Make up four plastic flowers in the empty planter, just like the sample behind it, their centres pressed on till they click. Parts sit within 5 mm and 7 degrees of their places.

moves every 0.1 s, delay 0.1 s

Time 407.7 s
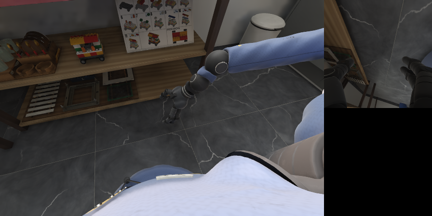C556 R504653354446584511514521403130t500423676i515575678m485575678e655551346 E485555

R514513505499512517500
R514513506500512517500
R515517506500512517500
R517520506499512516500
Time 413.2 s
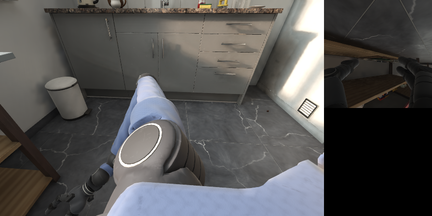C536 R382683295429547447560500420105t500436677i515564678m485564678e480578422 E414535

R500470495511499485500t500501500i500499500m500499500
R500472495511499485500t500515500i500490500m500490500e482479499
R500473495511500485500t500503500i500501500m500500501
R499473495512500485500i500502500m500501500
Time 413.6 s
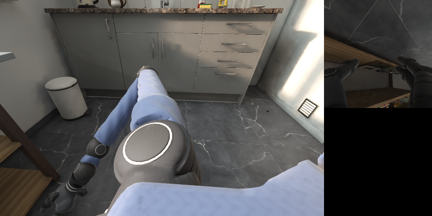C536 R383672293441567455560500420098t500439677i515559678m485559678e480569423 E414535

R499472495512500485500i500505500
R499473495511500485500
R499472495512500484500
R499472495513500484500
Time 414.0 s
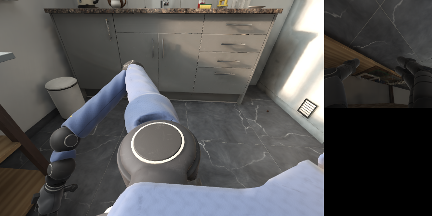C536 R383660292458585468560500420099t500438677i515560678m485560678e454558418 E414535

R499472494513500484500e426457467
R499473494513500483500
R499472493513500483500
R499472493513500484500e443454458
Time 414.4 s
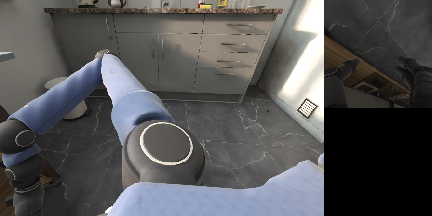C536 R383648291478596483561500420100t500438677i515560678m485560678e427540405 E414535

R500474493512500485500e452449457
R500478494510500487500e463452460
R500484495508501490500e474465470
R500490497505500494500e485479481
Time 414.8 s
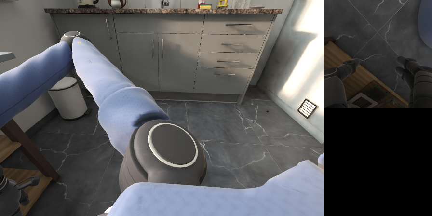C536 R383639290496600497560500420100t500438677i515560678m485560678e412522390 E414535

R500495498502500497500e494491492
hold
hold
hold
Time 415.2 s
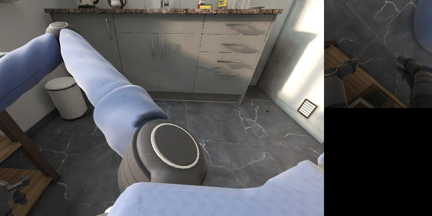C536 R383638289500600500560500420100t500438677i515560678m485560678e410520388 E414535

hold
hold
B501498496
B504494490
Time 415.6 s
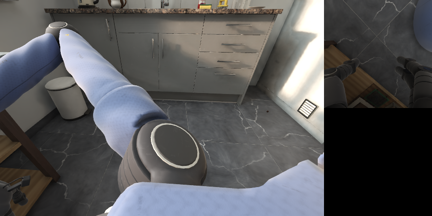C536 R383638289500600500560500420100t500438677i515560678m485560678e410520388 E414535

B507489482
B510485476
B512481469
B514477462
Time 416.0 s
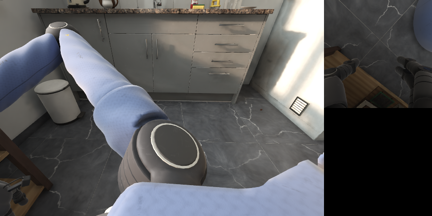C536 R383638289500600500560500420100t500438677i515560678m485560678e410520388 E414535

B516474456
B518470450
B521465444
B523462438
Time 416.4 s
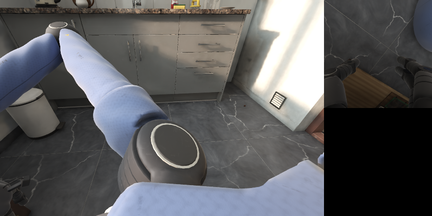C536 R383638289500600500560500420100t500438677i515560678m485560678e410520388 E414535

B524459433
B526456428
B527453425
B528451422
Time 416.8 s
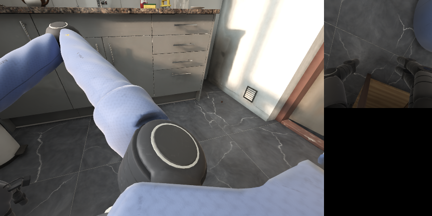C536 R384638289500600500560500420100t500438677i515560678m485560678e411520388 E414535

B529449419
B530448415
B530447414
B530445412
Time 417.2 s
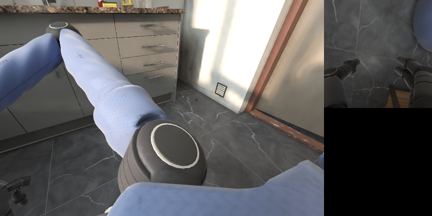C536 R384638289500600500560500420100t500438677i515560678m485560678e411520388 E414535

B531445412
B531445412
B531446413
B530446413
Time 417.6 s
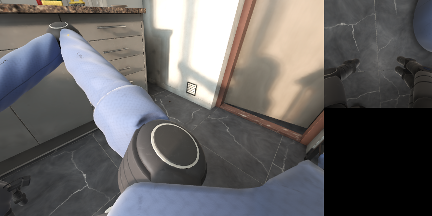C536 R384638289500600500560500420100t500438677i515560678m485560678e411520388 E414535

B529448416
B529448417
B529450419
B528452422
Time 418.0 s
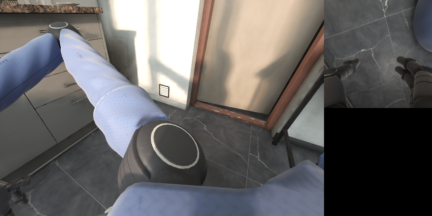C536 R384638289500600500560500420100t500438677i515560678m485560678e411520388 E414535

B526454426
B524457432
B524460435
B522463440
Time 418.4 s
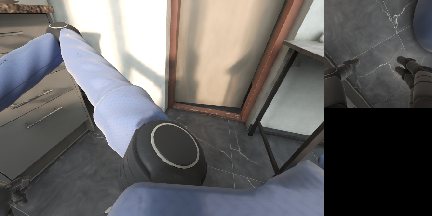C536 R383638289500600500560500420100t500438677i515560678m485560678e408520383 E414535

B520467446
B518470451
B515475458
B513479464
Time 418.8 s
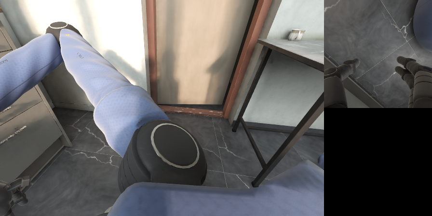C536 R384638289500600500560500420100t500438677i515560678m485560678e411520388 E414535

B511483471
B509487479
B506491485
B503495492
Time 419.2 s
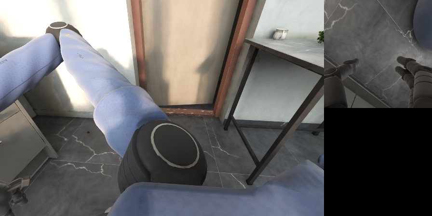C536 R383638289500600500560500420100t500438677i515560678m485560678e410520387 E414535

hold
hold
hold
B502500497
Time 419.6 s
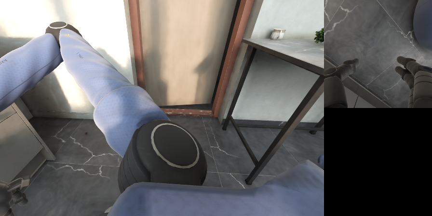C536 R383638289500600500560500420100t500438677i515560678m485560678e410520388 E414535

B507501491
B513502482
B520502472
B527502463
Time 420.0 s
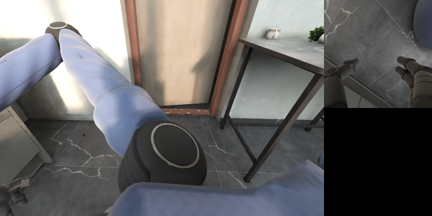C536 R383638289500600500560500420100t500438677i515560678m485560678e410520388 E414535

B534503455
B539503447
B544503439
B549503433
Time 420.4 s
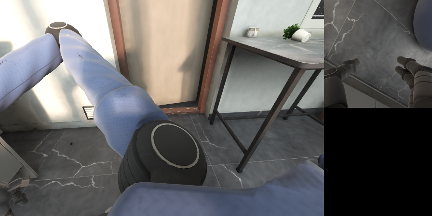C536 R383638289500600500560500420100t500438677i515560678m485560678e410520388 E414535

B554504427
B557504423
B559503419
B561503417
